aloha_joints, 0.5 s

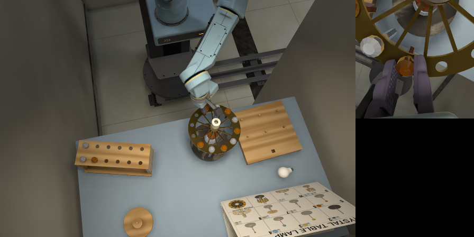R joints -36 52 -63 99 50 73 68, 630 15 989, 23 17 -96, 64 -77 1, 21. Torso joints 546. Base. Camera 996 -148 1947, -35 6 -94, 21 98 -2
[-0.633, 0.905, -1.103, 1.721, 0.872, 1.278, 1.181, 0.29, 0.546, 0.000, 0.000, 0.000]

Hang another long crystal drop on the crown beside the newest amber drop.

[-0.632, 0.906, -1.101, 1.722, 0.874, 1.275, 1.178, 0.43, 0.546, 0.000, 0.000, 0.000]
